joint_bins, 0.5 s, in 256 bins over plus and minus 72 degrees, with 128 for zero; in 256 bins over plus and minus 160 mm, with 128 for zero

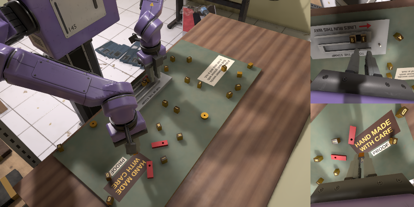R joints 121 32 39 90 -43 -70 -99, 562 -231 83, 4 -2 -100, -40 -92 0, 13. L joints 131 11 43 113 -41 -55 71, 409 45 78, 0 0 -100, 23 97 0, 19. Torso joints 712. Camera 871 -423 687, -46 46 -76, 76 64 -8

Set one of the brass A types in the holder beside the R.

138 110 135 161 113 144 150 16 103 149 140 95 121 102 31 51 128
